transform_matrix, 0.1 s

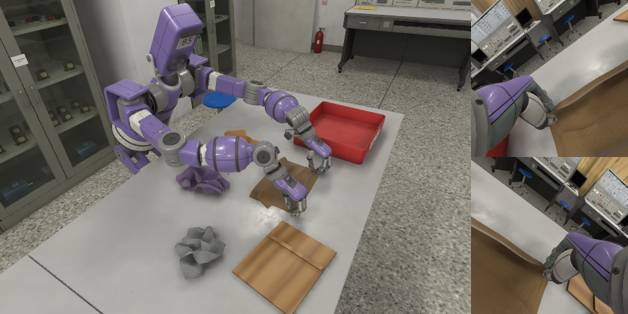R 767 -167 816, 1 0 -100, 100 1 1, 3, tips 16 37 124, 21 54 126, 4 55 126, -12 56 122. L 762 65 815, -1 0 -100, -100 -1 1, 10, tips 16 -33 125, 21 -56 125, 4 -58 125, -12 -56 122. Base. Camera 1009 -853 1543, -45 67 -59, 84 54 -4
right matrix: -0.014 1.000 0.006 0.767 1.000 0.014 -0.003 -0.167 -0.003 0.006 -1.000 0.816; gripper: 0.003; thumb: 0.016 0.037 0.124; index: 0.021 0.054 0.126; middle: 0.004 0.055 0.126; ring: -0.012 0.056 0.122
left matrix: 0.010 -1.000 -0.006 0.762 -1.000 -0.009 -0.004 0.065 0.004 0.006 -1.000 0.815; gripper: 0.010; thumb: 0.016 -0.033 0.125; index: 0.021 -0.056 0.125; middle: 0.004 -0.058 0.125; ring: -0.012 -0.056 0.122
base: 0.000 0.000 0.000

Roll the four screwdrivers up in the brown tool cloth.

right matrix: -0.014 1.000 0.004 0.769 1.000 0.014 -0.004 -0.167 -0.004 0.004 -1.000 0.813; gripper: 0.000; thumb: 0.015 0.041 0.124; index: 0.021 0.048 0.125; middle: 0.004 0.050 0.126; ring: -0.012 0.051 0.122
left matrix: 0.011 -1.000 -0.010 0.764 -1.000 -0.011 -0.003 0.066 0.003 0.010 -1.000 0.812; gripper: 0.001; thumb: 0.015 -0.038 0.125; index: 0.021 -0.051 0.125; middle: 0.004 -0.054 0.125; ring: -0.012 -0.051 0.122
